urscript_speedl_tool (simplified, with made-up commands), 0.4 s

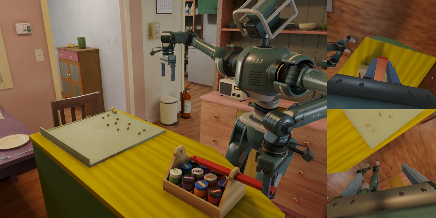R 19 322 1403, 0 100 0, -42 0 91, 110. L 307 490 646, 0 100 1, -67 0 -74, 27. Base. Camera 624, 0 34 94, 100 1 0

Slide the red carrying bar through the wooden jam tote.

right: speedl(in_tool([0.000, 0.000, 0.000, 0.00, 0.00, 0.00]), a=5)
right: rq_move(0)
left: speedl(in_tool([-0.080, -0.001, 0.002, 0.00, 0.00, 0.00]), a=5)
left: rq_move(218)
set_base([0.000, 0.000, 0.000])
